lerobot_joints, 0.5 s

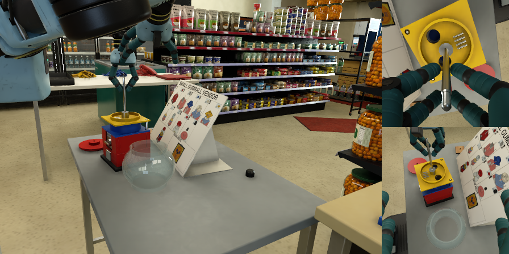R joints 113 78 -94 135 -55 54 -114, 364 -98 396, 16 73 -66, 98 -21 0, 112, tips 19 -70 129, 19 69 130, -19 69 130, -19 -70 129. L joints 108 52 -101 127 -79 86 -124, 370 151 269, 0 0 -100, -96 30 0, 10, tips 19 13 130, 19 -13 131, -19 -9 131, -19 10 131. Torso joints 703. Base. Camera 81 -807 432, 49 82 -30, 87 -50 3
{"right_j1.pos": 113.3, "right_j2.pos": 78.5, "right_j3.pos": -93.8, "right_j4.pos": 135.4, "right_j5.pos": -55.3, "right_j6.pos": 54.3, "right_j7.pos": -113.7, "right_grip.pos": 100, "right_thumb_x.pos": 18.8, "right_thumb_y.pos": -69.5, "right_thumb_z.pos": 128.8, "right_index_x.pos": 18.6, "right_index_y.pos": 69.2, "right_index_z.pos": 129.6, "right_middle_x.pos": -18.6, "right_middle_y.pos": 69.4, "right_middle_z.pos": 129.5, "right_ring_x.pos": -18.6, "right_ring_y.pos": -69.9, "right_ring_z.pos": 129.2, "left_j1.pos": 108.1, "left_j2.pos": 52.1, "left_j3.pos": -101.0, "left_j4.pos": 126.8, "left_j5.pos": -79.3, "left_j6.pos": 85.9, "left_j7.pos": -123.9, "left_grip.pos": 9, "left_thumb_x.pos": 18.8, "left_thumb_y.pos": 12.9, "left_thumb_z.pos": 130.1, "left_index_x.pos": 18.6, "left_index_y.pos": -13.1, "left_index_z.pos": 130.6, "left_middle_x.pos": -18.6, "left_middle_y.pos": -8.8, "left_middle_z.pos": 130.7, "left_ring_x.pos": -18.6, "left_ring_y.pos": 10.0, "left_ring_z.pos": 130.5, "t1.pos": 702.8, "forward.pos": 0.0, "left.pos": 0.0, "turn_left.pos": 0.0}

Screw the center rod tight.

{"right_j1.pos": 113.3, "right_j2.pos": 78.4, "right_j3.pos": -93.8, "right_j4.pos": 135.4, "right_j5.pos": -55.3, "right_j6.pos": 54.3, "right_j7.pos": -113.7, "right_grip.pos": 100, "right_thumb_x.pos": 18.8, "right_thumb_y.pos": -69.5, "right_thumb_z.pos": 128.8, "right_index_x.pos": 18.6, "right_index_y.pos": 69.2, "right_index_z.pos": 129.7, "right_middle_x.pos": -18.6, "right_middle_y.pos": 69.4, "right_middle_z.pos": 129.5, "right_ring_x.pos": -18.6, "right_ring_y.pos": -69.8, "right_ring_z.pos": 129.3, "left_j1.pos": 112.1, "left_j2.pos": 51.2, "left_j3.pos": -104.3, "left_j4.pos": 130.8, "left_j5.pos": -77.3, "left_j6.pos": 83.5, "left_j7.pos": -43.3, "left_grip.pos": 14, "left_thumb_x.pos": 18.8, "left_thumb_y.pos": 16.0, "left_thumb_z.pos": 131.2, "left_index_x.pos": 18.6, "left_index_y.pos": -16.9, "left_index_z.pos": 130.7, "left_middle_x.pos": -18.6, "left_middle_y.pos": -16.4, "left_middle_z.pos": 130.8, "left_ring_x.pos": -18.6, "left_ring_y.pos": 15.4, "left_ring_z.pos": 130.6, "t1.pos": 702.8, "forward.pos": 0.0, "left.pos": 0.0, "turn_left.pos": 0.0}
